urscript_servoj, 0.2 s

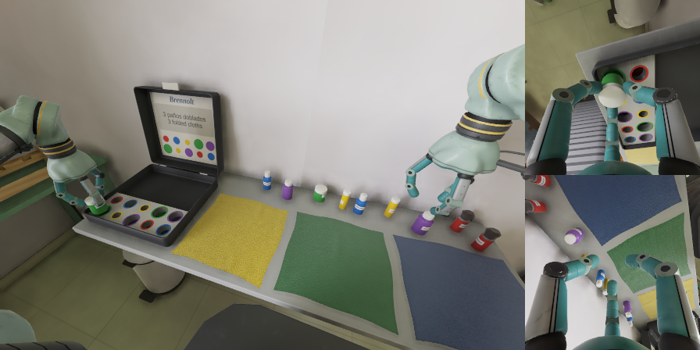R joints 104 35 -80 87 152 -137 -15, 528 -200 180, 0 0 -100, -52 85 0, 45, tips 0 -31 147, 27 15 147, -27 15 147. L joints 108 90 -94 86 -137 130 -34, 340 633 81, 0 -1 -100, 95 30 -1, 34, tips 0 25 146, 22 -13 146, -22 -13 146. Torso joints 245. Base. Head 20 36. Camera 107 32 476, 76 28 -59, 34 -94 0
servoj([1.8077, 0.6051, -1.4046, 1.5111, 2.6606, -2.3909, -0.2661]) # right
rq_move(174) # right
set_thumb([0.000, -0.031, 0.147]) # right
set_index([0.027, 0.015, 0.147]) # right
set_middle([-0.027, 0.015, 0.147]) # right
servoj([1.8783, 1.5701, -1.6477, 1.4930, -2.3960, 2.2621, -0.5883]) # left
rq_move(194) # left
set_thumb([0.000, 0.025, 0.146]) # left
set_index([0.022, -0.013, 0.146]) # left
set_middle([-0.022, -0.013, 0.146]) # left
set_torso([0.245])
set_base([0.000, 0.000, 0.0000])
set_head([0.3495, 0.6293])

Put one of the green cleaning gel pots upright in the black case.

set_thumb([0.000, -0.031, 0.146]) # right
servoj([1.8707, 1.5731, -1.6527, 1.5085, -2.3845, 2.2339, -0.5683]) # left
rq_move(220) # left
set_thumb([0.000, 0.014, 0.142]) # left
set_index([0.008, -0.005, 0.140]) # left
set_middle([-0.008, -0.005, 0.140]) # left
